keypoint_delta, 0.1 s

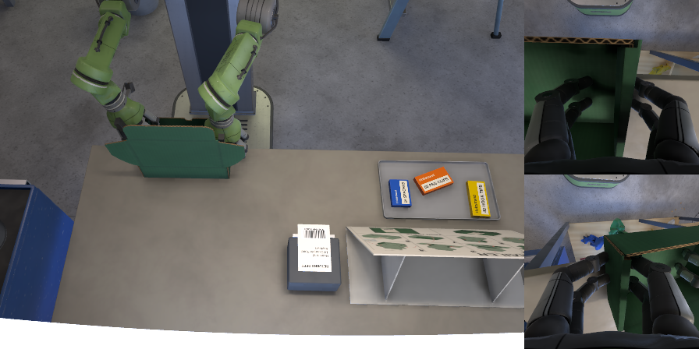R -320 1047 645, 30 95 -9, 95 -31 -1, 5, tips 19 -10 143, 18 11 142, -18 11 142, -18 -9 143. L -105 1061 612, -2 100 -2, 100 2 -2, 54, tips 18 35 146, 18 -35 145, -18 -38 146, -18 35 146. Base. Camera 1898, 0 89 45, 100 0 0

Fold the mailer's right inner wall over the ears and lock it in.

R500498499505499500496501501t500519489i500478489m500474485r500530479 L500515502522496505497503504t500500500i500488502m500511502r500500500 B500500500
